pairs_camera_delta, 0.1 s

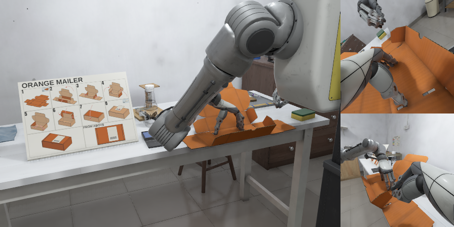R 455 -38 1288, -52 84 -11, -81 -46 37, 0, tips 18 44 133, 26 55 136, 7 53 134, -11 55 131. L 250 70 1304, 5 94 34, -94 17 -31, 102, tips 9 8 133, 25 -110 136, 7 -110 135, -11 -110 131. Base. Camera 1263, -3 -95 -32

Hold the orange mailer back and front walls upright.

R: position x=+4 y=-2 z=+9 rotation rx=-7.0 ry=+6.6 rz=+1.4 grip=+1 thumb thumb_x=+0 thumb_y=+3 thumb_z=+0 index index_x=-1 index_y=-2 index_z=-1 middle middle_x=+0 middle_y=+0 middle_z=+0 ring ring_x=+0 ring_y=+0 ring_z=+0 | L: position x=+1 y=+9 z=+1 rotation rx=-1.0 ry=-0.1 rz=+1.0 grip=+1 thumb thumb_x=+0 thumb_y=-2 thumb_z=+1 index index_x=+0 index_y=+0 index_z=+0 middle middle_x=+0 middle_y=-6 middle_z=+1 | base forward=+0 left=+0 turn_left=+0.0
